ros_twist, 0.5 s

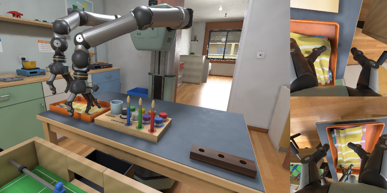R 660 -162 106, 12 2 -99, -98 -16 -12, 48, tips 0 -34 145, 23 101 131, 0 32 147, -23 98 133. L 679 39 45, 16 3 -99, 97 17 16, 66, tips 0 43 145, 23 -103 129, 0 -41 147, -23 -103 129. Base. Camera 1026 658 318, -77 -56 -29, -59 80 2

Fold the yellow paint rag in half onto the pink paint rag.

right_twist: {linear: {x: 0.000, y: 0.000, z: 0.000}, angular: {x: 0.00, y: 0.00, z: 0.00}}
right_gripper: {position: 0.048}
right_thumb: {thumb_x: 0.000, thumb_y: 0.000, thumb_z: 0.000}
right_index: {index_x: 0.000, index_y: 0.000, index_z: 0.000}
right_middle: {middle_x: 0.000, middle_y: 0.000, middle_z: 0.000}
right_ring: {ring_x: 0.000, ring_y: 0.000, ring_z: 0.000}
left_twist: {linear: {x: -0.040, y: -0.005, z: -0.004}, angular: {x: 0.00, y: 0.00, z: 0.00}}
left_gripper: {position: 0.066}
left_thumb: {thumb_x: 0.000, thumb_y: 0.000, thumb_z: 0.000}
left_index: {index_x: 0.000, index_y: 0.000, index_z: 0.000}
left_middle: {middle_x: 0.000, middle_y: 0.000, middle_z: 0.000}
left_ring: {ring_x: 0.000, ring_y: 0.000, ring_z: 0.000}
cmd_vel: {linear: {x: 0.000, y: 0.000}, angular: {z: 0.000}}
